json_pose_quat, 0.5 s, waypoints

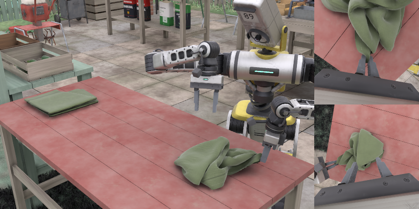R 437 -170 1026, 25 2 -97, 1 -100 -2, 54. L 436 47 857, 1 -20 -98, -100 2 -1, 8. Base. Camera 1695 111 1609, -86 -32 -40, -33 94 -3
{"right": {"position": [0.437, -0.170, 1.026], "rotation": [0.011, -0.992, -0.001, -0.127], "gripper": 0.054}, "left": {"position": [0.436, 0.047, 0.857], "rotation": [0.070, 0.697, -0.709, 0.075], "gripper": 0.008}, "base": [0.000, 0.000, 0.000]}

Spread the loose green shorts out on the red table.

{"right": {"position": [0.437, -0.170, 1.027]}, "left": {"position": [0.417, 0.070, 0.875], "rotation": [0.068, 0.727, -0.679, 0.076], "gripper": 0.006}}
